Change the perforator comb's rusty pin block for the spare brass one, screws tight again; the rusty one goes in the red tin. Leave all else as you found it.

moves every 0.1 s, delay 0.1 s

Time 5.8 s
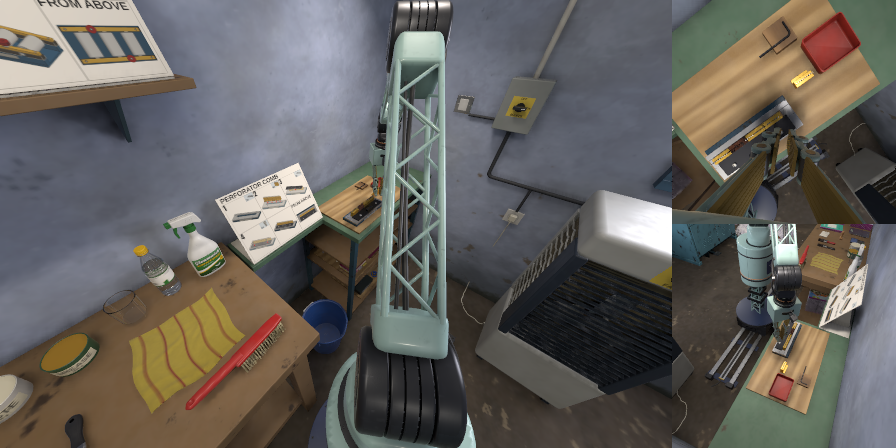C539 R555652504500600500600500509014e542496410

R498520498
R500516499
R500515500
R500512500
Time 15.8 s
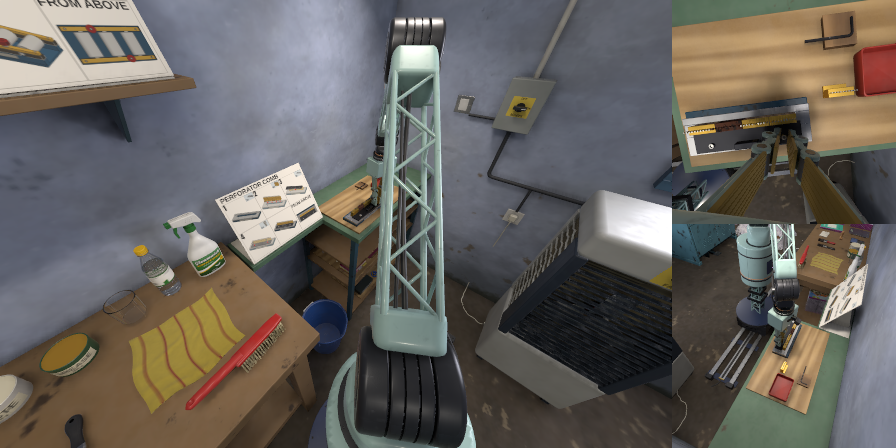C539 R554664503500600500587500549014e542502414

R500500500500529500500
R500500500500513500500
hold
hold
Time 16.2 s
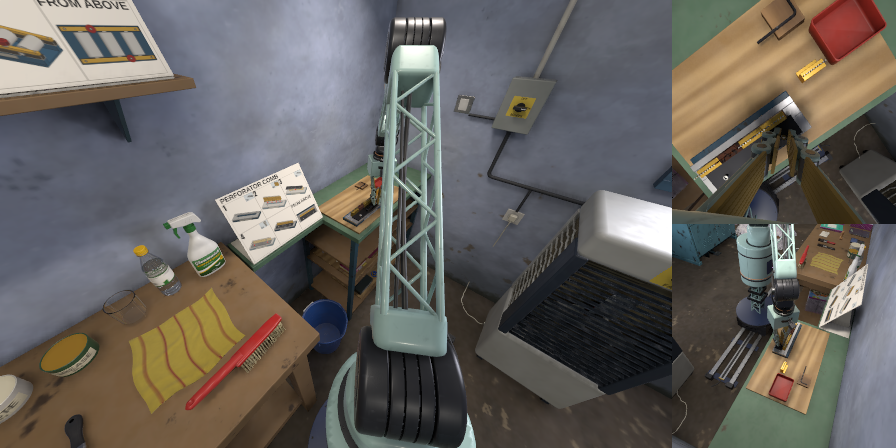C539 R554664503500600500600500509014e543502414

R500500500500500500486
hold
hold
hold
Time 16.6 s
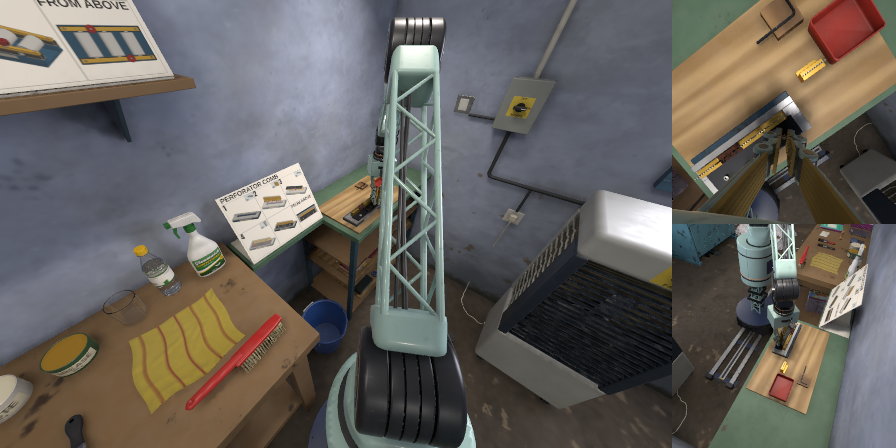C539 R554664503500600500600500509010e542502414

hold
hold
R500500500500496500500
R500500500500481500500
R500500500500466500500
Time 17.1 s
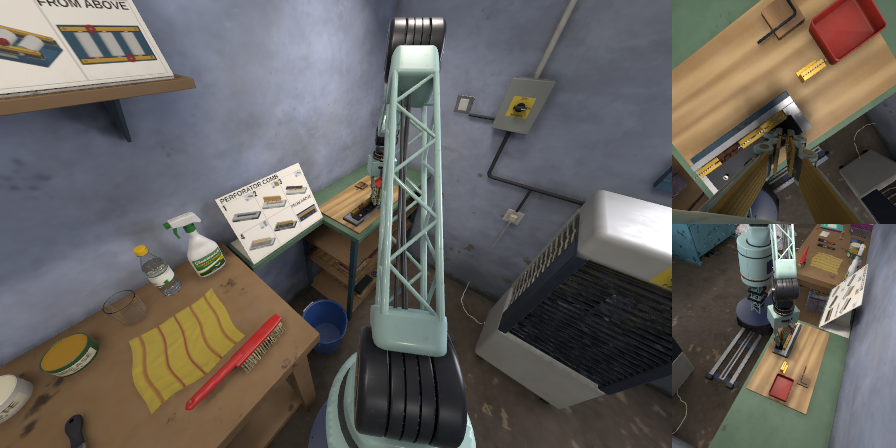C539 R554664503500600500599500511009e543502414

R500500500500460500500
R500500500500460500500
R500500500500460500500
R500500500500460500500
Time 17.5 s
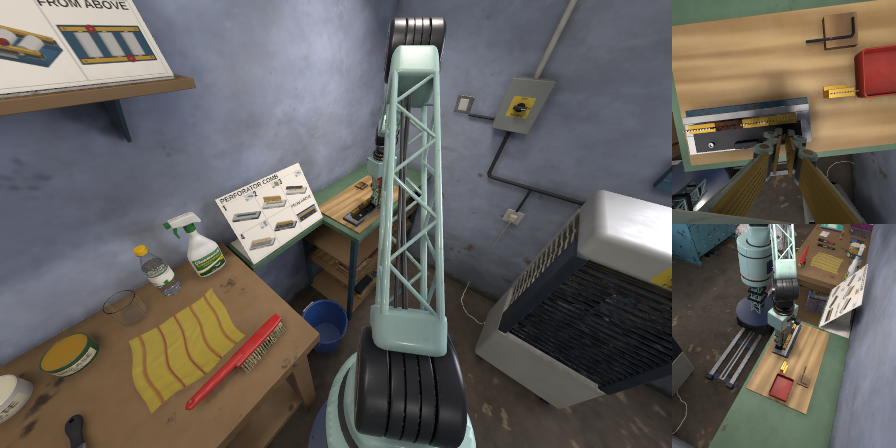C539 R554664503500600500578500563009e543502414

R500500500500460500500
R499500500500460500500
R499500500500460500500
R500500500500460500500
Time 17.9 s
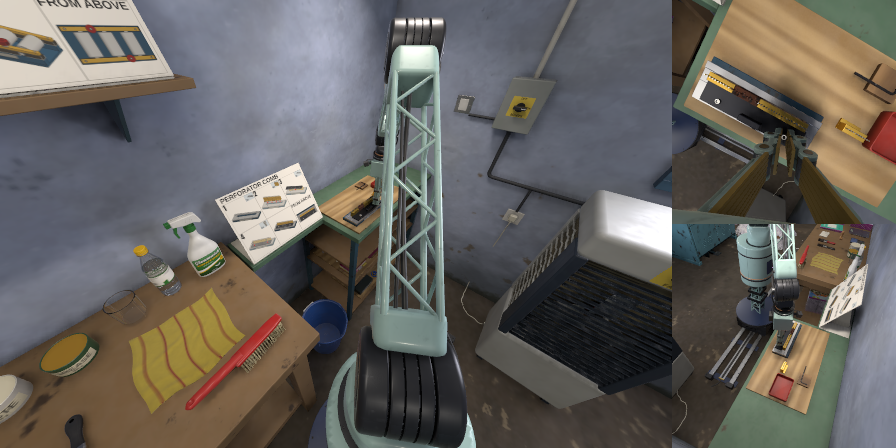C539 R554664503500600500527500596009e542502414

R500500500500460500500
R500500500500460500500
R499500500500460500500
R499500499500460500500
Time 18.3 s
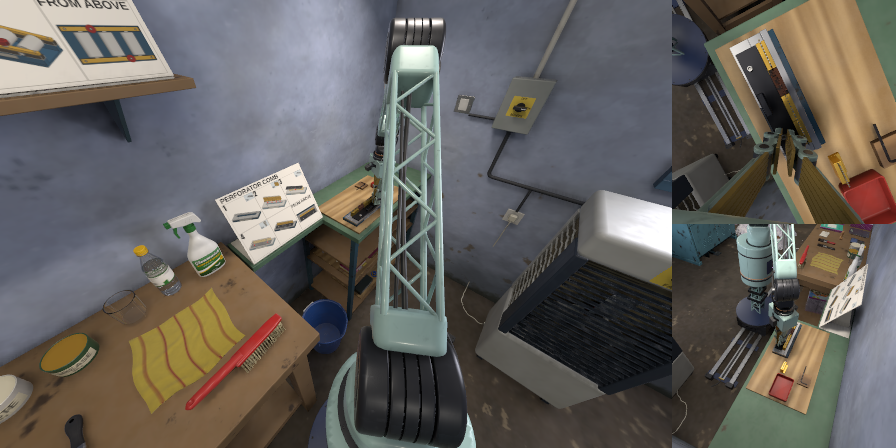C539 R554664503500600500466500594009e542502414

R499500499500460500500
R500500499500460500500
R500500499500460500500
R500500499500460500500
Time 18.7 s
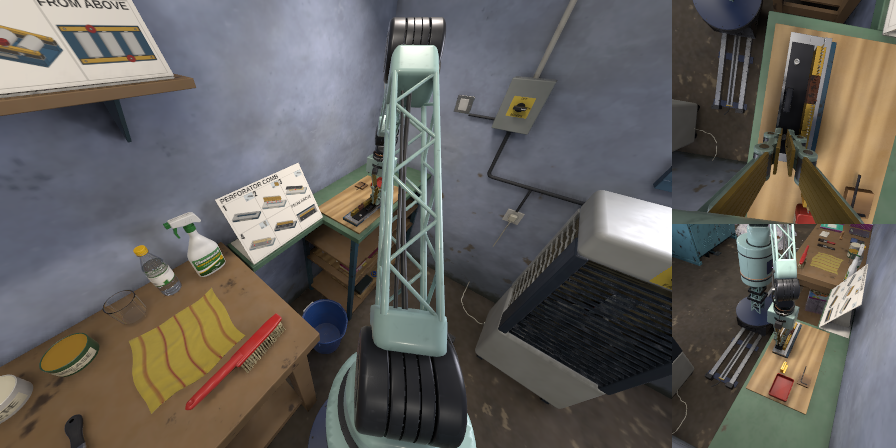C539 R554664503500600500418500557009e542502414

R500500499500459500500
R500500499499459500500
R500500499499460500500
R500500499500461500500
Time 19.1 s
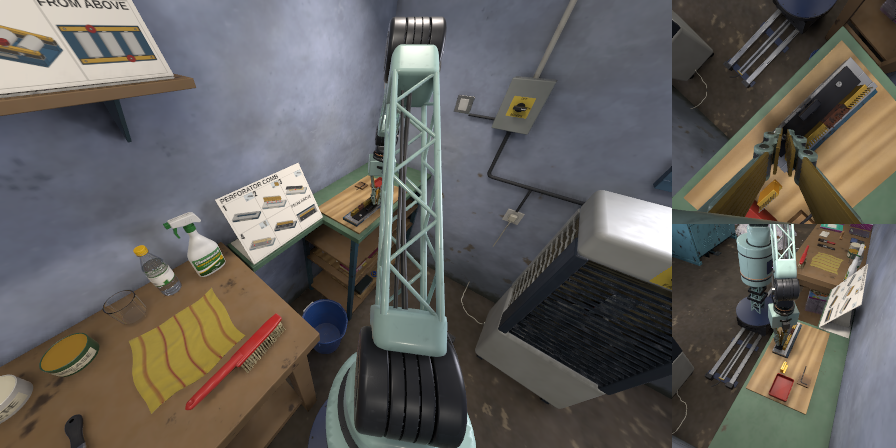C539 R554664503500600500400500498009e542502414

R500500499500460500500
R500500499500460500500
R500500499499460500500
R500500499500460500500
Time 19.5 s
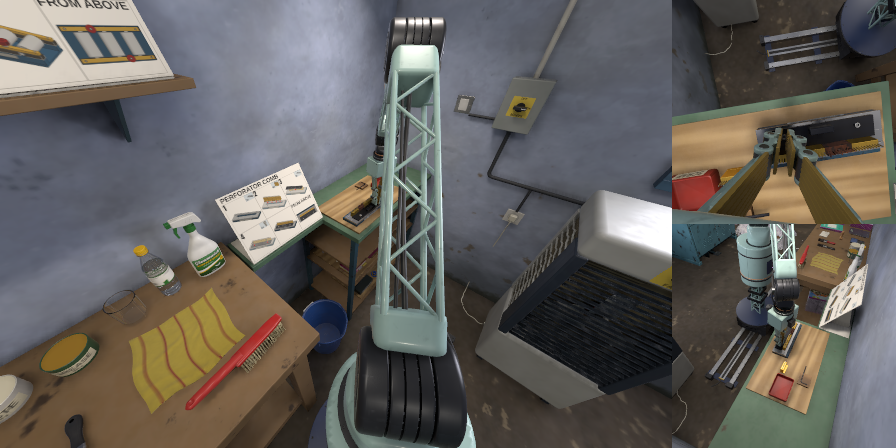C539 R554664503500600500419500441009e543502414

R500500499500460500500
R500500499500460500500
R500501499500460500500
R500501500500460500500
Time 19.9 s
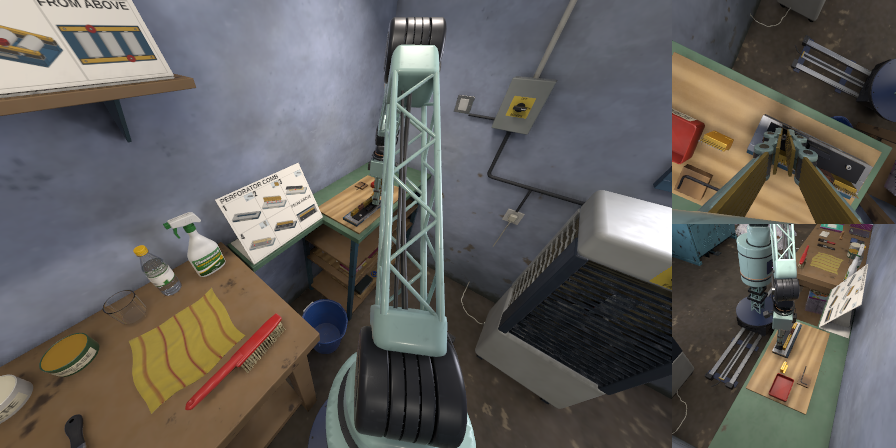C539 R554664503500600500468500405009e542502414

R500501500500460499500
R500501500500460499500
R500501500500459500500
R501501500500460501500
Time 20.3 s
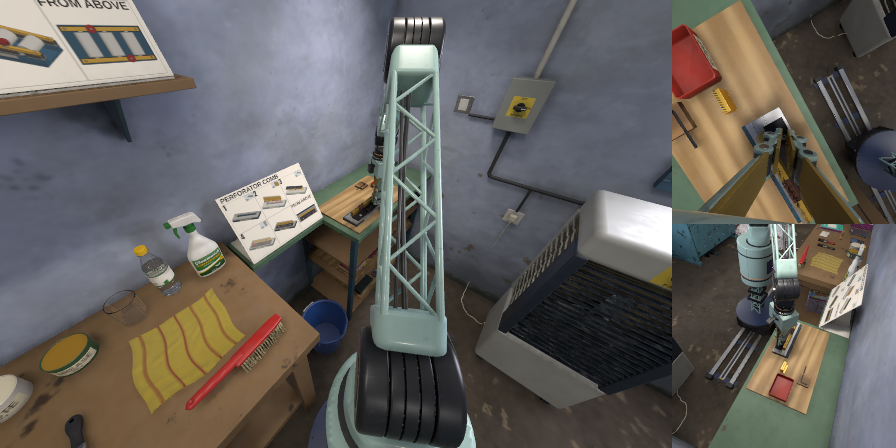C539 R554664503501600500529500404009e542502414

R501501500500460500500
R500501500500460499500
R500501500500460499500
R500501500500468500500
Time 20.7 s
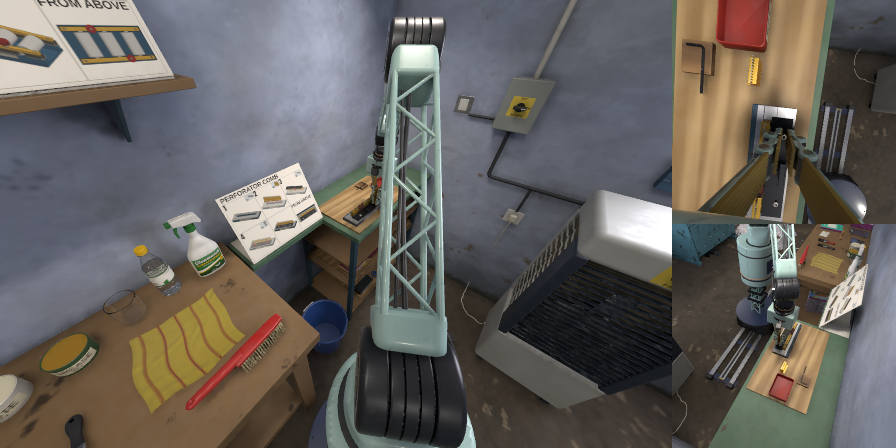C539 R554663503500600500579500439009e542502414

R500501500500484501500
hold
R500501500500500500500
hold
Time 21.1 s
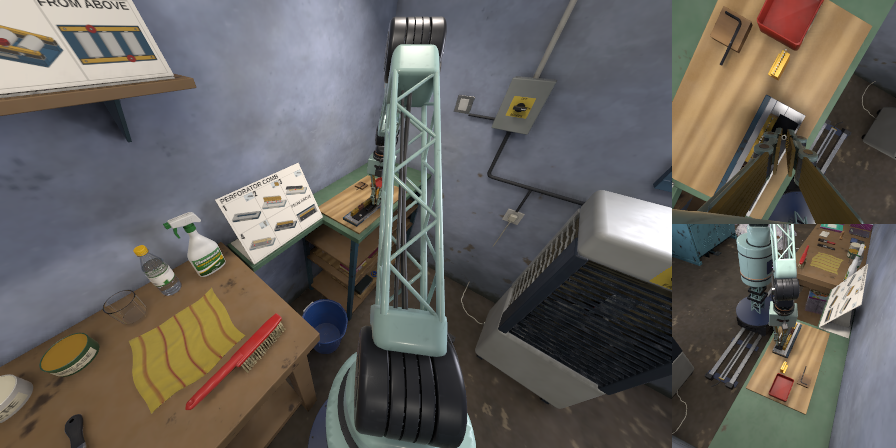C539 R554663503500600500594500465009e542502414

hold
R500501500499501500510
R500501500499501500505
R500501500500500500500
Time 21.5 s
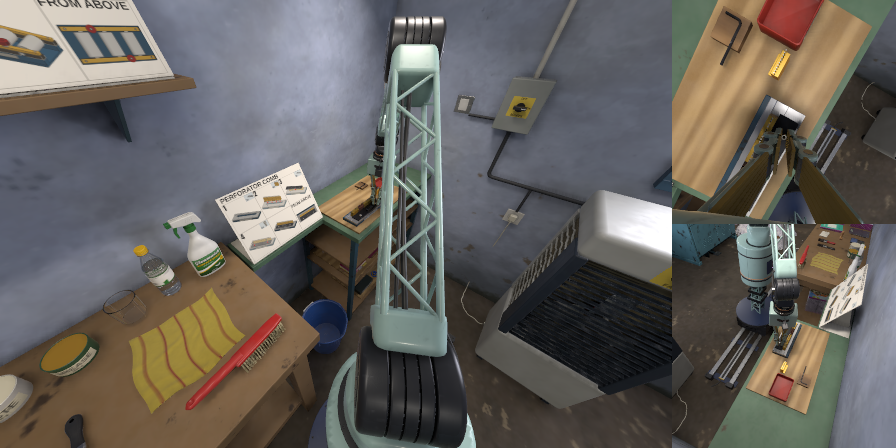C539 R554663503500600500594500465009e542502414

hold
hold
hold
R500500500500508500500
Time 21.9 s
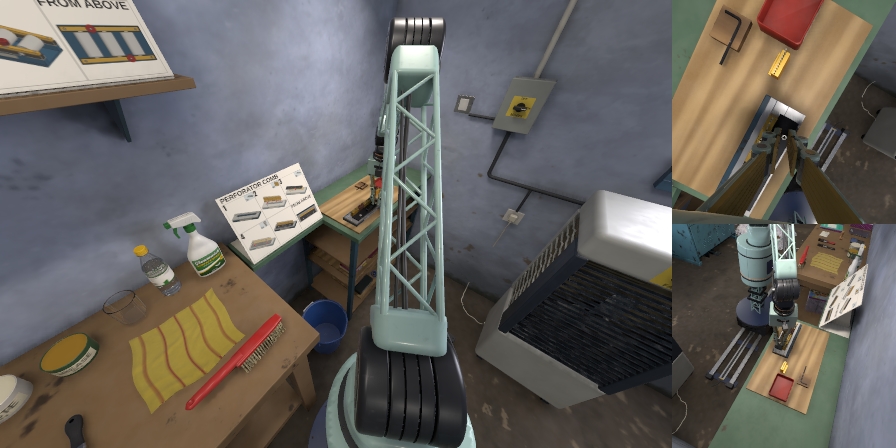C539 R554664503500600500594500465014e542502414

R500500500500524500500
R500500500500536500500
R500500500500541500500
R500500500500541500500
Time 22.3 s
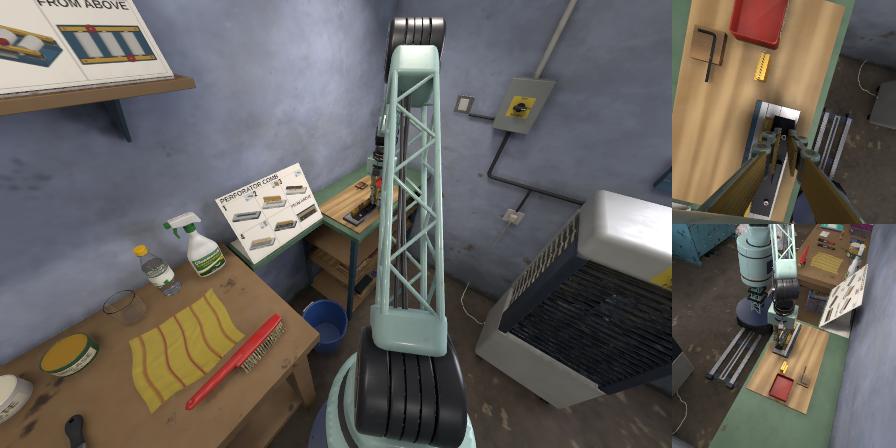C539 R554664503500600500578500438014e542502414

R500500500500540500500
R500500500500540500500
R500500500500540500500
R500500500500540500500
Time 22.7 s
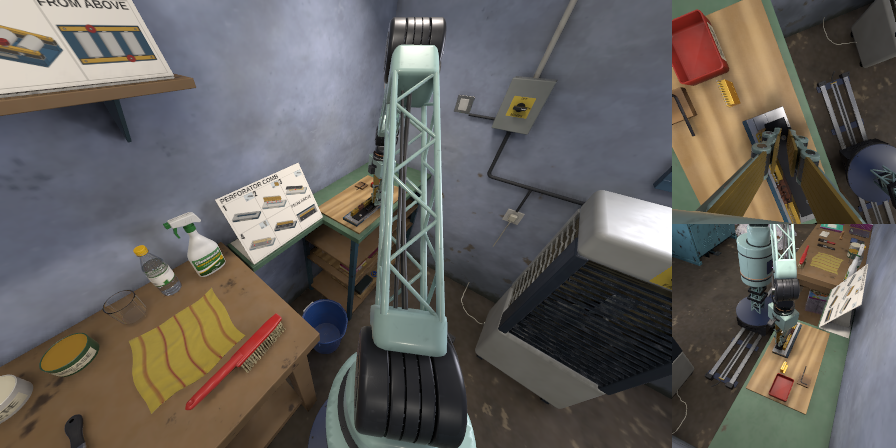C539 R554664503500600500527500404014e542502414

R500500500500540500500
R500500500500540500500
R500500500500540500500
R500500501500540500500
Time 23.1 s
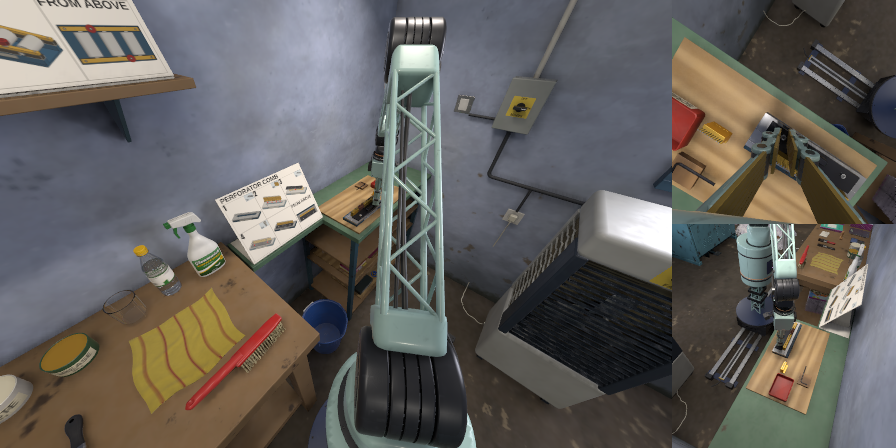C539 R554664503500600500466500406014e542502414

R500500500500540500500
R500500500500541500500
R500500500500541500500
R500500500500540500500
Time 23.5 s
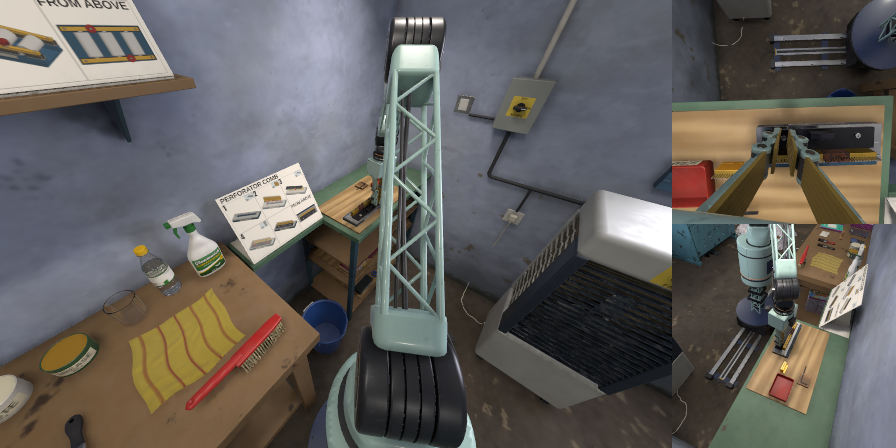C539 R554664503500600500418500443014e542502414

R500500500500540500500
R500500500500540500500
R500500500500540500500
R500500500500540500500
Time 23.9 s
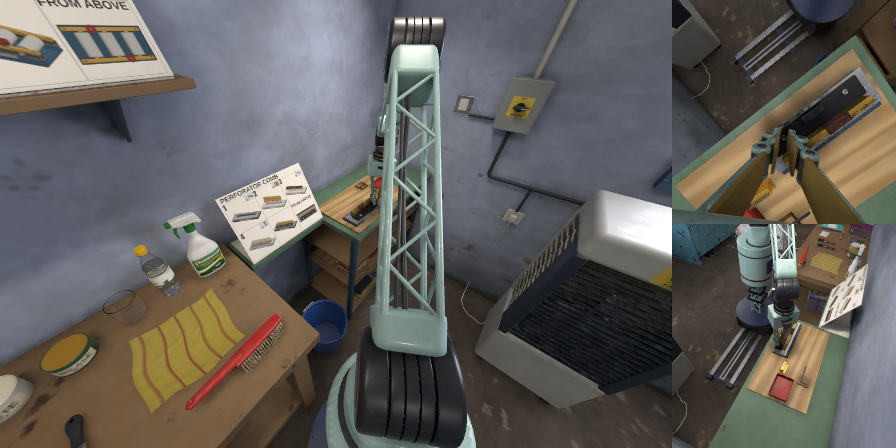C539 R554664503500600500400500502014e542502414

R500500500500540500500
R500500500500540500500
R500500500500540501500
R500500500500540501500
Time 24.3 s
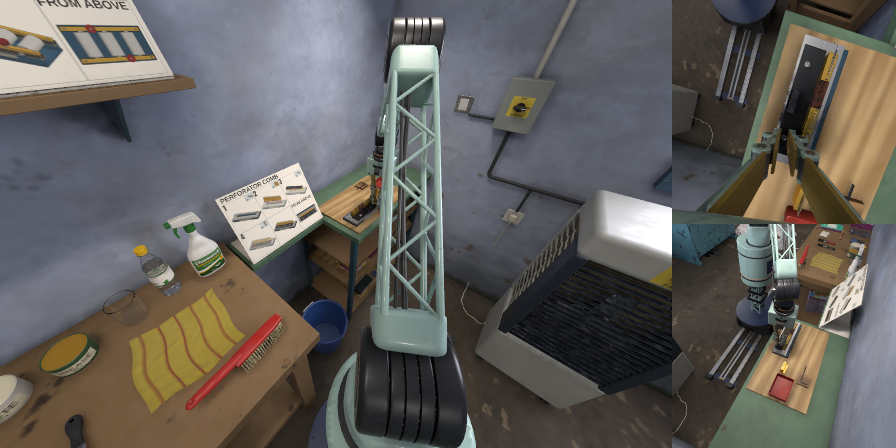C539 R554664503500600500419500559014e542502414

R500500500500540500500
R499500500500540500500
R500500500500540500500
R501500500500540500500
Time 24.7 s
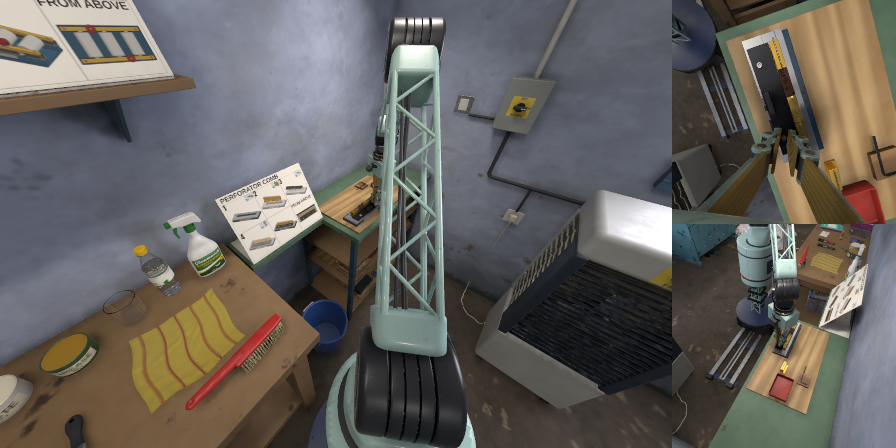C539 R554664503500600500469500595014e542502414

R500500500500540500500
R500500500500540500500
R500500500500540500500
R500500500500540500500
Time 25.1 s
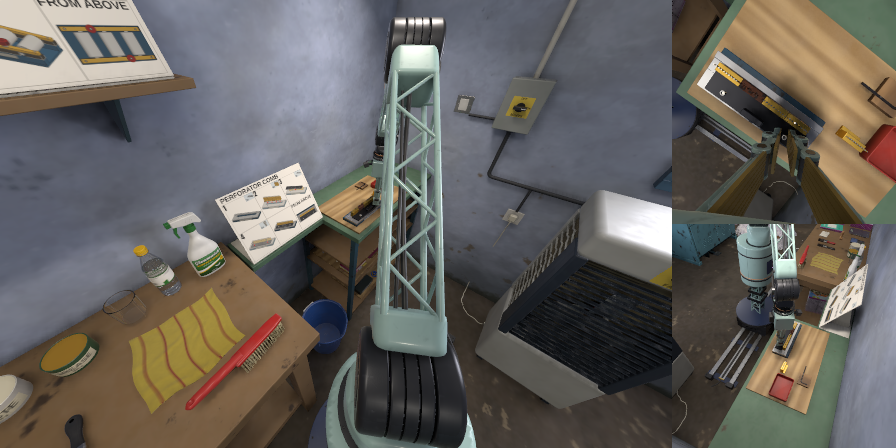C539 R554664503500600500529500596014e542502414

R499500500500540500500
R499500500500540500500
R500500500500540500500
R501500500500540500500
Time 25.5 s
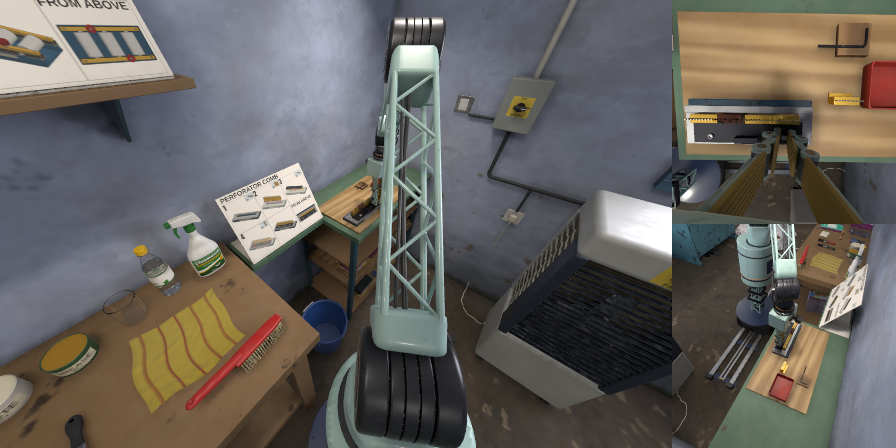C539 R554664503500600500579500561014e542502414

R500500500500540500500
R500500500500528500500
R500500500500511500500
hold
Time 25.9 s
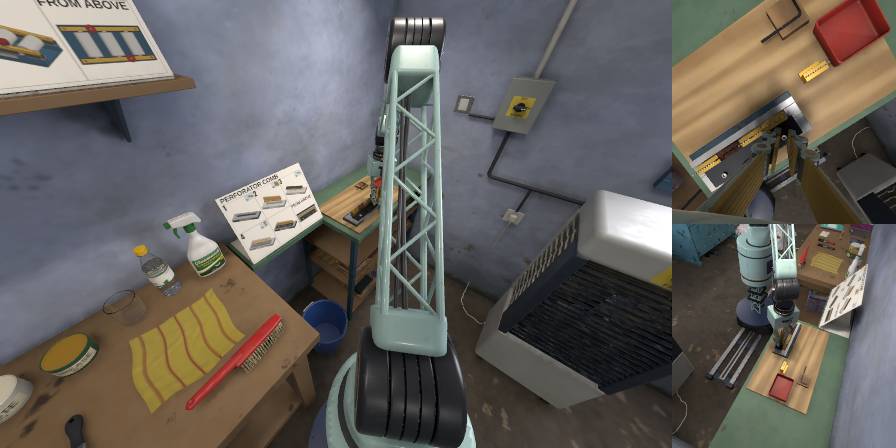C539 R554664503500600500599500511014e542502414

hold
R500500500500500500486
R500500500500500500500
hold
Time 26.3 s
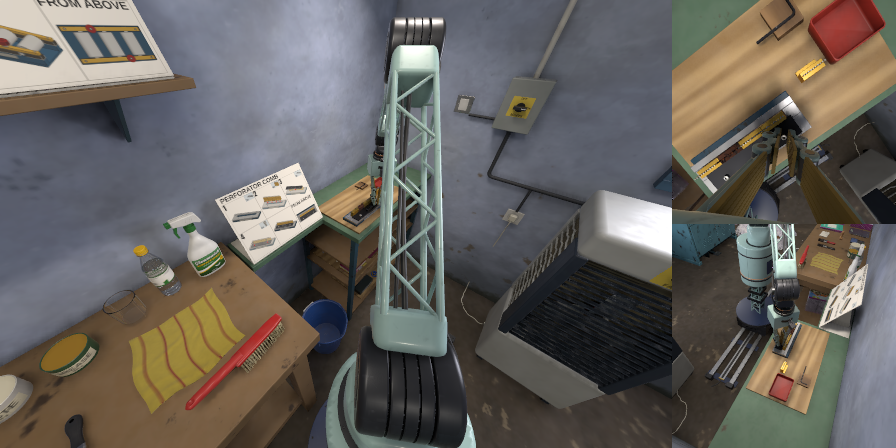C539 R554664503500600500600500509009e542502414

hold
R500500500500495500500
R500500500500479500500
R500500500500465500500
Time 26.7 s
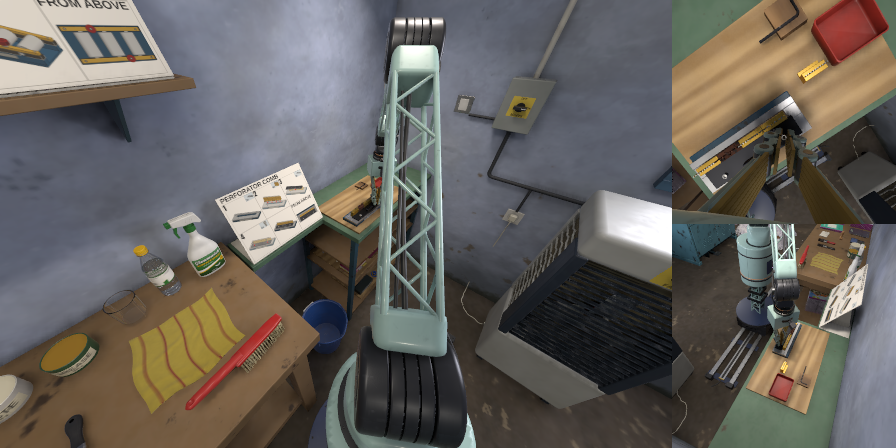C539 R554664503500600500599500516008e542502414

R500500500500460500500
R500500500500460500500
R500500500500460500500
R500500500500460500500
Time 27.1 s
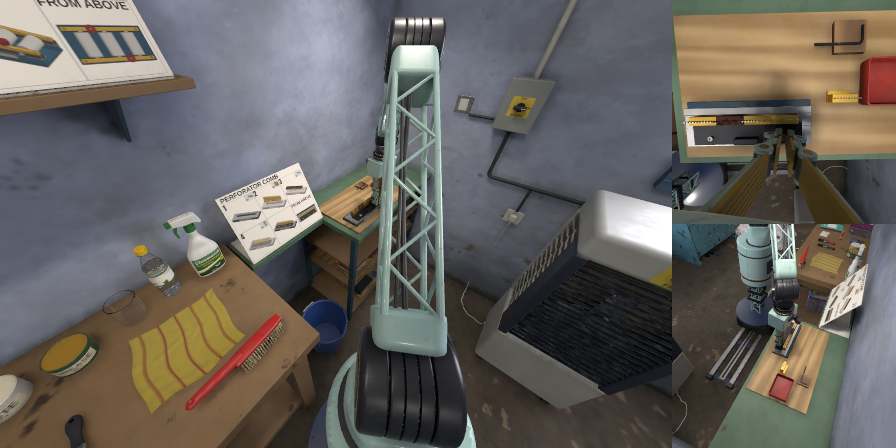C539 R554664503500600500572500570008e542502414

R500500500500460500500
R500500500500460500500
R500500500500460500500
R500500500500460500500
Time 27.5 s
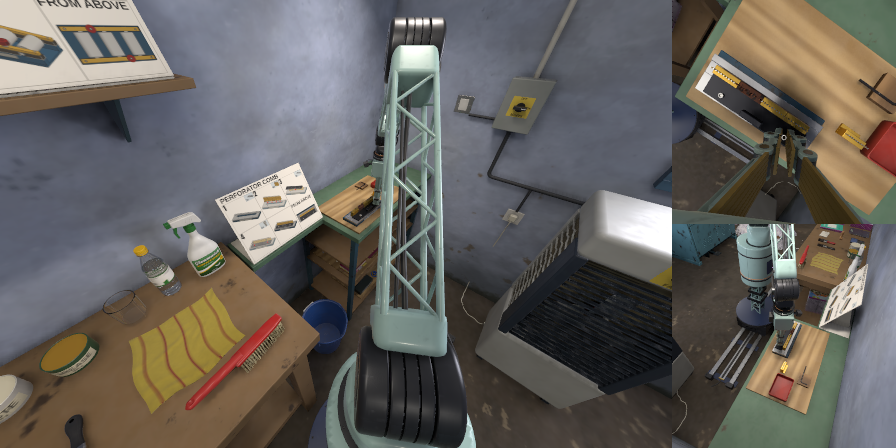C539 R554664503500600500518500598008e543502414

R500500500500460500500
R500500500500460500500
R499500500500460500500
R499500500500460500500
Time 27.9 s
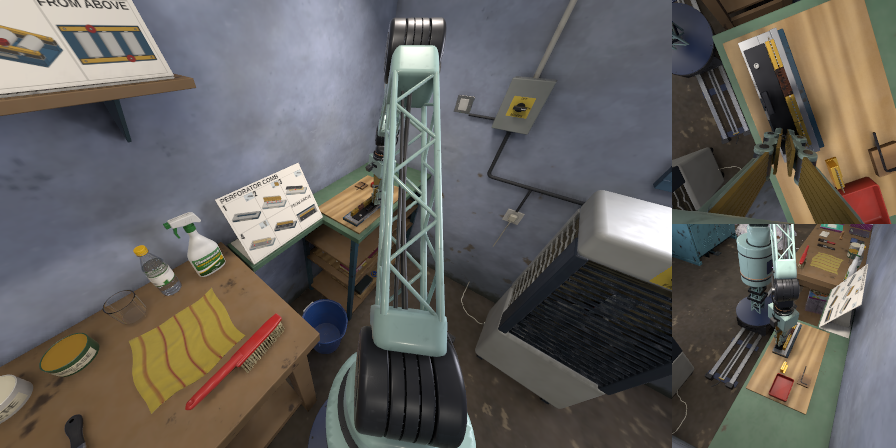C539 R554664503500600500458500591008e543502414

R500500499500460500500
R500500499500460500500
R500500499500460500500
R500500499500460500500
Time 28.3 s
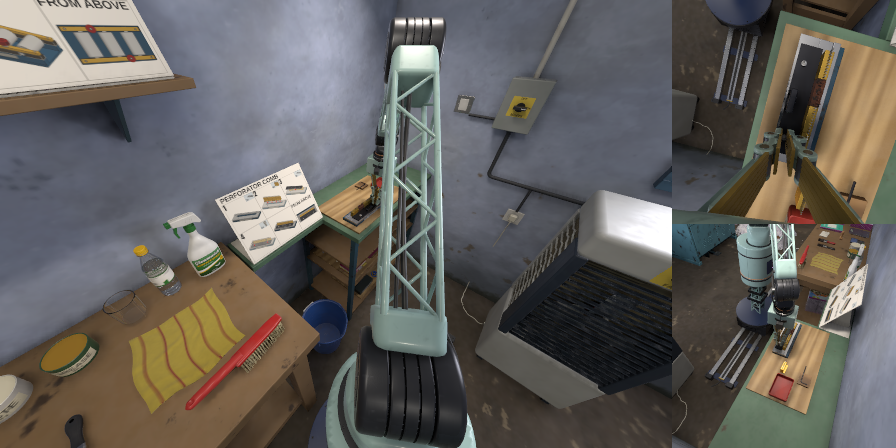C539 R554664503500600500413500549008e542502414

R500500499500460500500
R500500499500460500500
R500500499500460500500
R500500499500460500500
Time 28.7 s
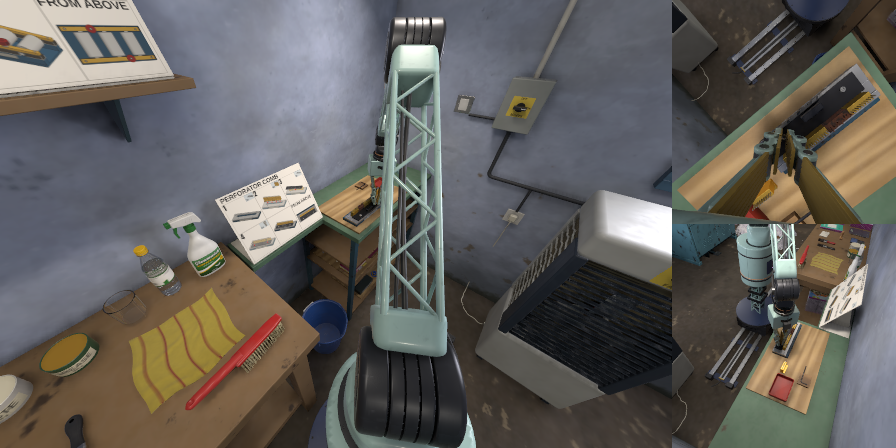C539 R554664503500600500401500490008e542502414

R500500499500460500500
R500500499500459499500
R500500499500460499500
R500500500499460500500
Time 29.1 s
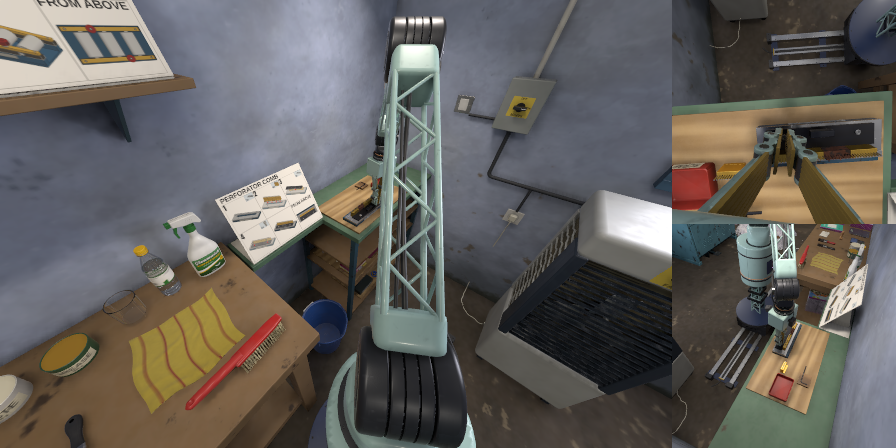C539 R554664503500600501425501434008e542502414

R500500500499460500500
R500500499500460500500
R500500499501460500500
R500501500500460500500
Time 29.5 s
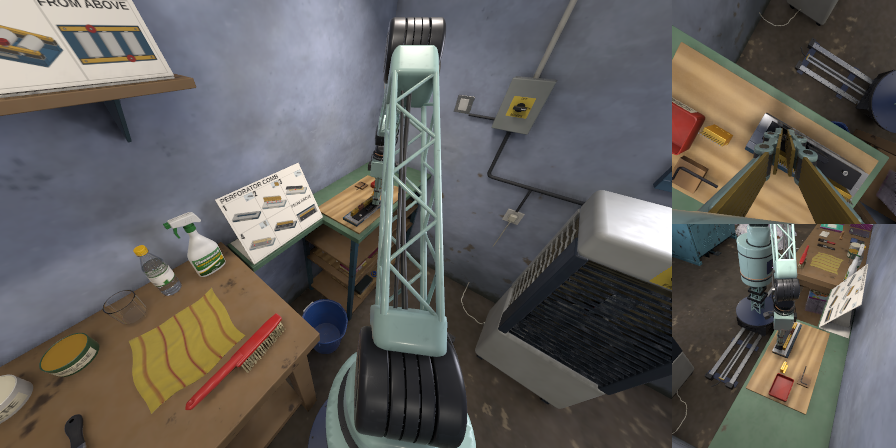C539 R554664503500600500477500403008e542502414

R500501500499460500500
R500501500500460500500
R500501500501460500500
R500501500500460500500
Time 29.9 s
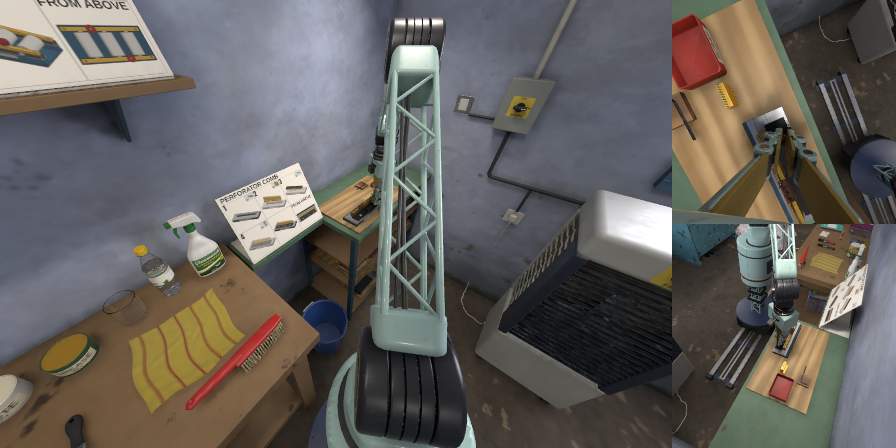C539 R554664503500600500537500407008e542502414

R500501500500460500500
R500501500500459500500
R500501500500460500500
R500501500500469500500
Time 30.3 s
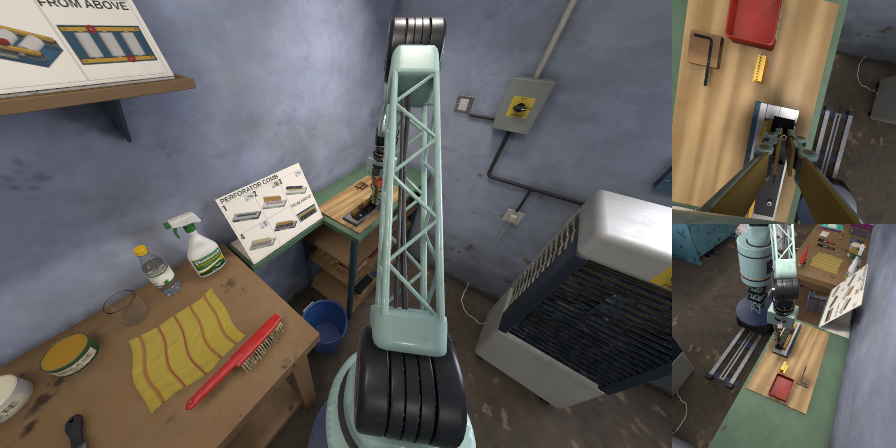C539 R554664503500600500585500447008e542502414

R500501500500485500500
hold
hold
R500501500500501500510
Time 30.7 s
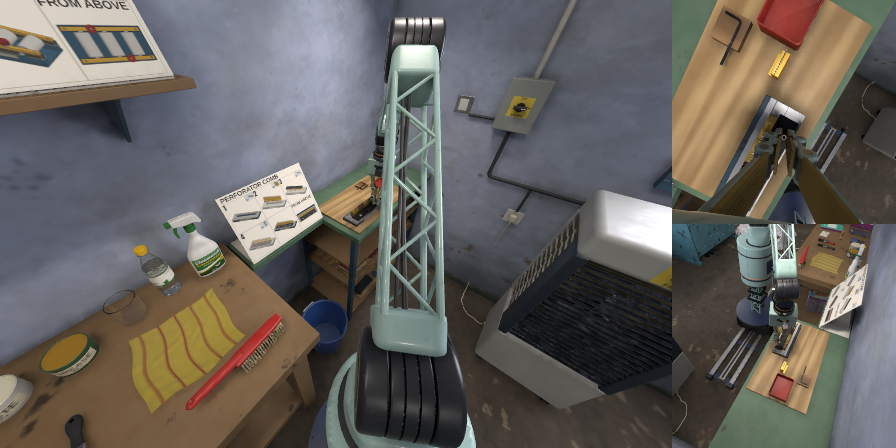C539 R554664503500600500594500465008e542502414

R500501500500501500506
R500501500500500500500
hold
R500500500500503500500
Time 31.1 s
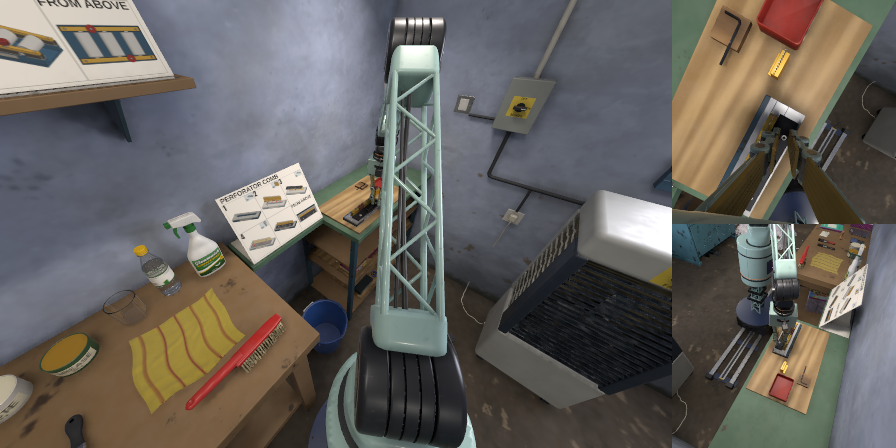C539 R554664503500600500594500465015e542502414

R500500500500517500500
R500500500500533500500
R500500500500540500500
R500500500500541500500
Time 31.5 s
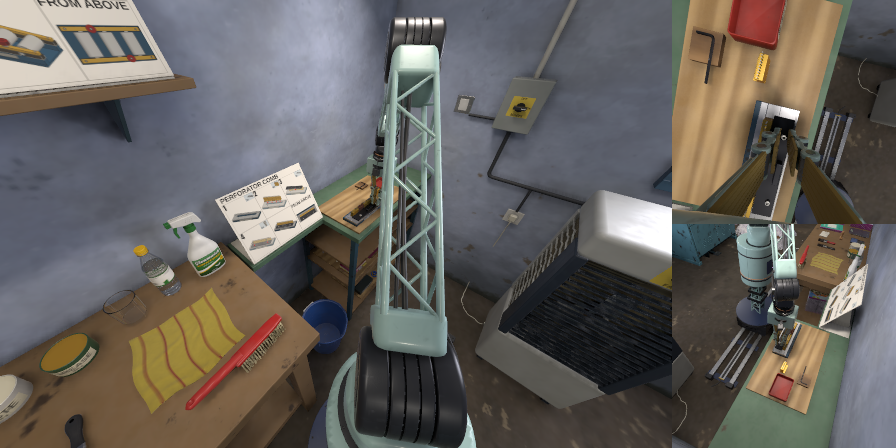C539 R554664503500600500577500436014e542502414

R500500500500540500500
R500500500500540500500
R500500500500540500500
R500500500500540500500
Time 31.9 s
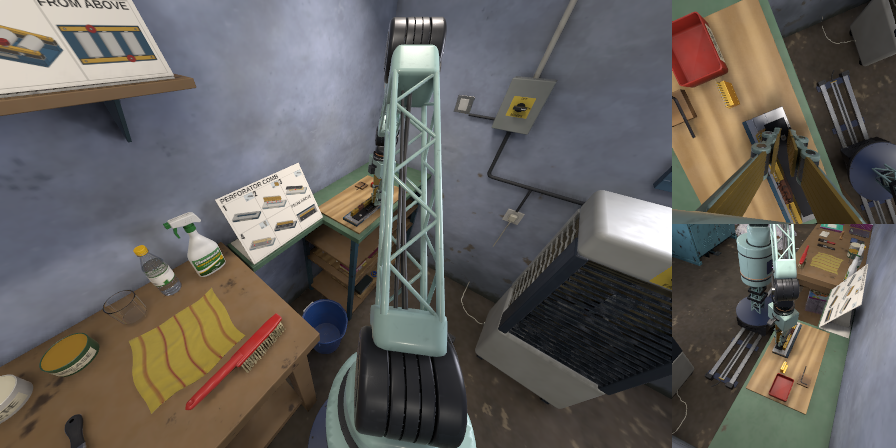C539 R554664503500600500525500403014e542502414

R500500500499540500500
R500500500499540500500
R500500501500540500500
R500500500500540500500
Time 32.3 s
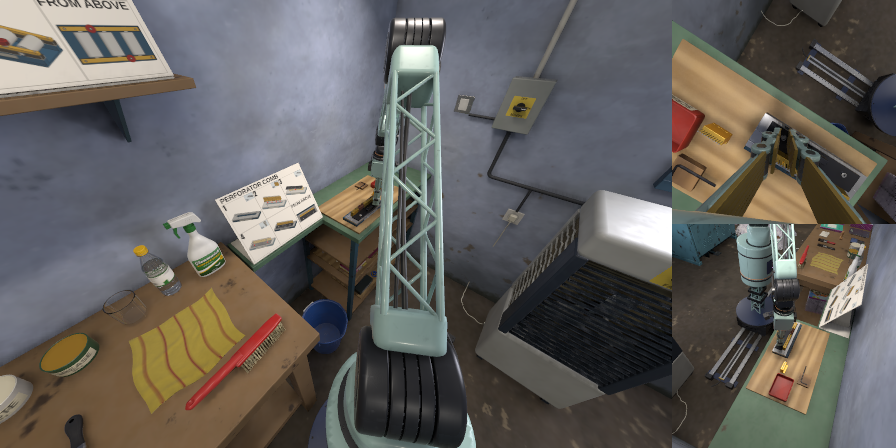C539 R554664503500600500465500406014e542502414

R500500500500540500500
R500500500500540500500
R500500500500540500500
R500500500500540500500
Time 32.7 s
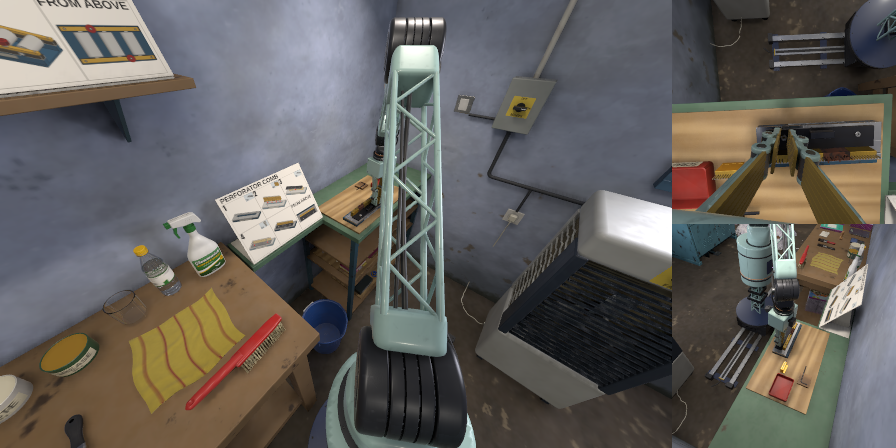C539 R554664503500600500417500444014e543502414

R500500500500540500500
R500500500500540500500
R500500500500540500500
R500500500500540500500
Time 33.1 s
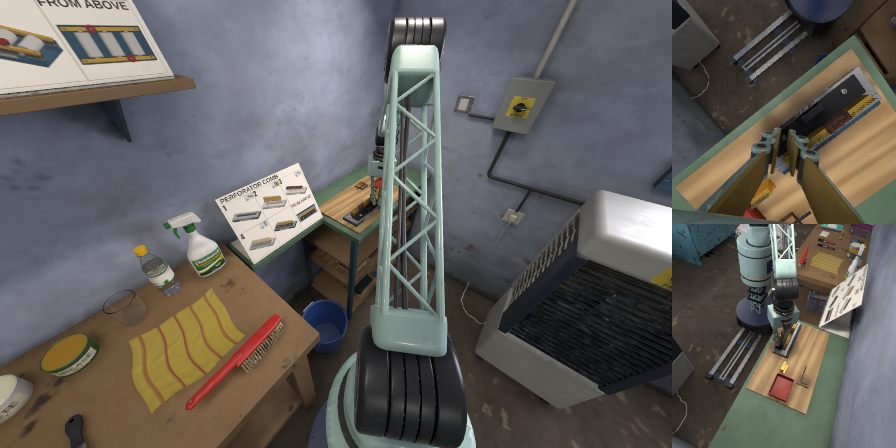C539 R554664503500600500400500502014e543502414

R500500500500540500500
R500500500500540500500
R500500500500540500500
R500500500500540500500
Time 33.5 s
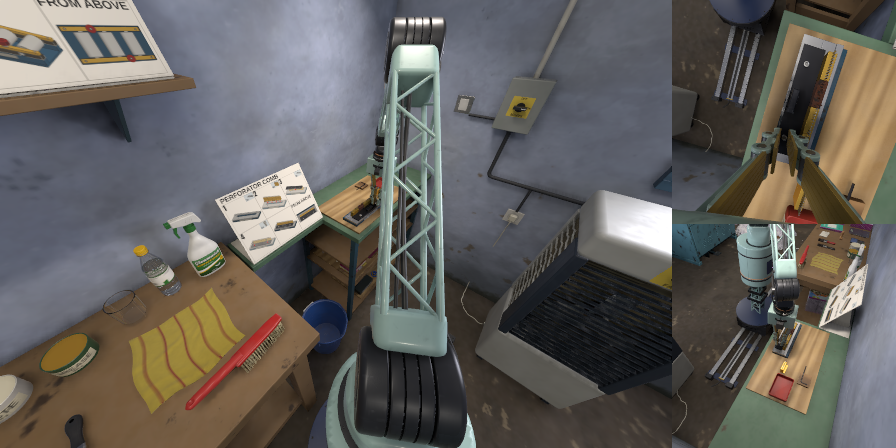C539 R554664503500600500420500560014e542502414

R500500500500540500500
R500500500500540500500
R500500500500540500500
R500500500500540500500
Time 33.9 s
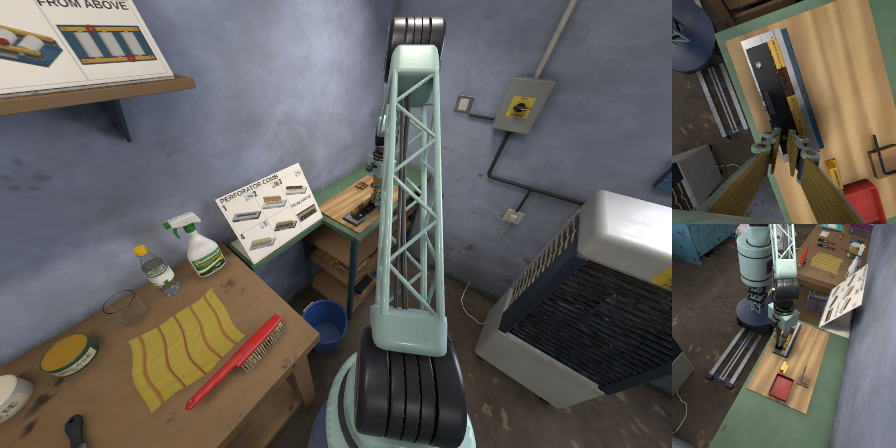C539 R554664503500600500470500595014e542502414

R500500500500541500500
R500500500500540500500
R500500500500540500500
R500500500500540500500
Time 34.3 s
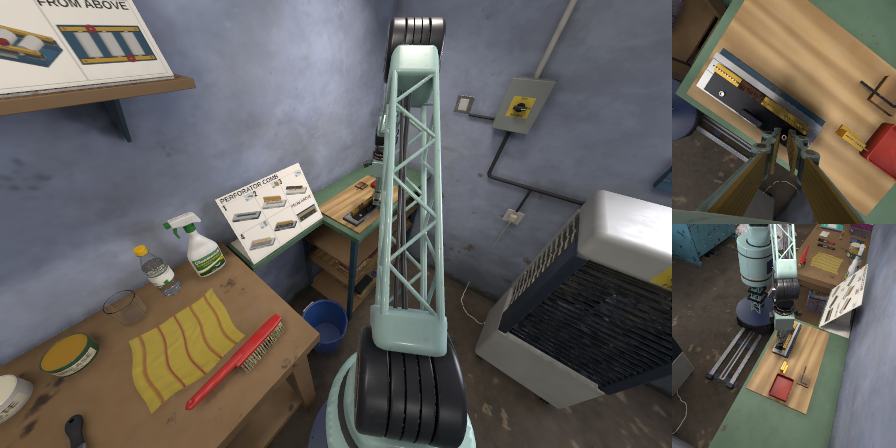C539 R554664503500600500530500595014e542502414

R500500500500540500500
R500500500500540500500
R500500500500540500500
R500500500500540500500
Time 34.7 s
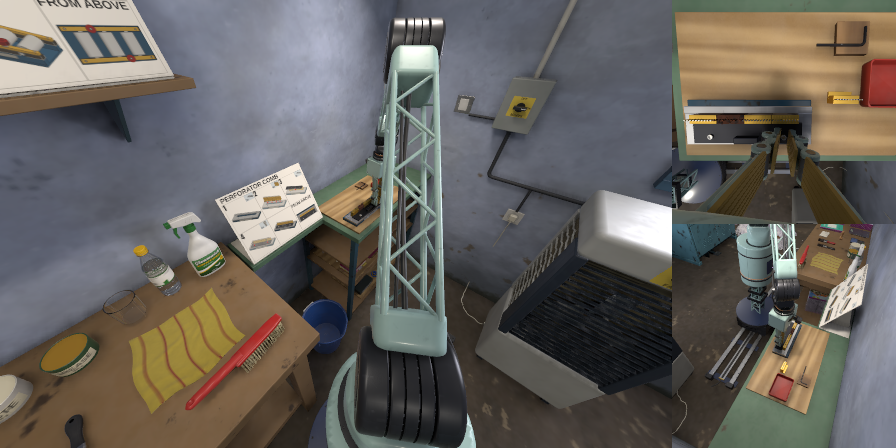C539 R554664503500600500580500560014e542502414

R500500500500540500500
R500500500500534500500
R500500500500518500500
hold
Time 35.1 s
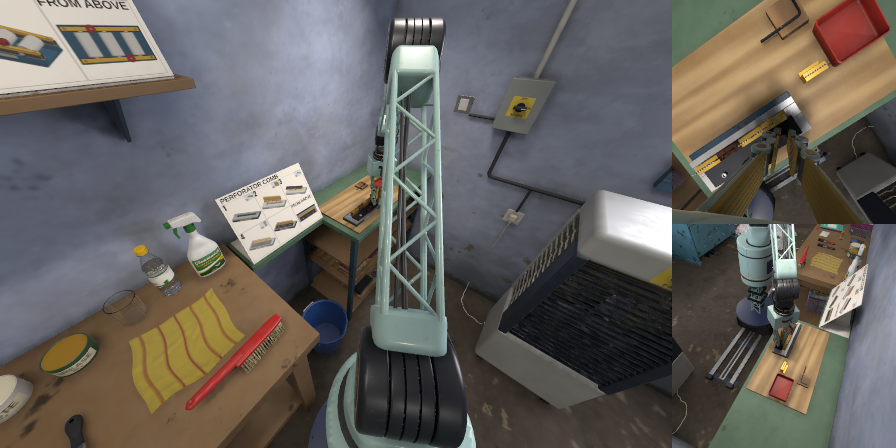C539 R554664503500600500599500510014e542502414

hold
R499500500500499500486
hold
hold
